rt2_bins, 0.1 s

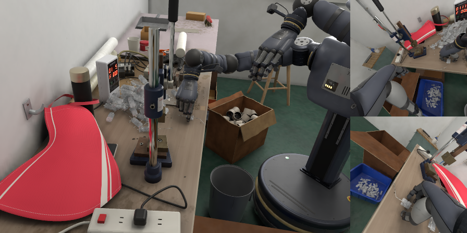R 665 -277 768, 0 0 -100, 75 66 0, 22, tips 15 21 124, 15 73 126, 6 44 74, -10 40 66, -21 39 59. L 546 -71 1002, 0 0 -100, -100 0 0, 96, tips 15 12 123, 21 -106 124, 4 -106 125, -13 -107 122, -28 -104 102. Camera 1268 412 1328, -52 -67 -53, -81 59 5

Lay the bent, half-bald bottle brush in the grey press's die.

0 128 128 128 128 128 128 197 128 128 128 128 128 128 128 128 128 128 128 128 128 128 128 128 128 128 128 128 128 0 128 128 128 128 128 128 128 128 128 128 128 128 128 128 128
